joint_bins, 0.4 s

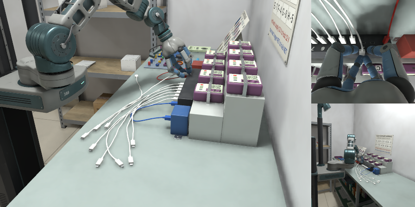R joints 31 -99 44 84 36 31 -4, 556 315 893, 55 2 -83, 56 73 39, 21, tips 0 -30 157, 27 0 158, 0 10 157, -9 0 157. Torso joints 573. Base. Camera 743 -795 1276, -26 86 -44, 96 28 -1

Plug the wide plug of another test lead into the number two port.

129 124 128 131 132 122 130 10 128 128 128 128 128 128 128 128 128 128 128 128 128 128 128 128
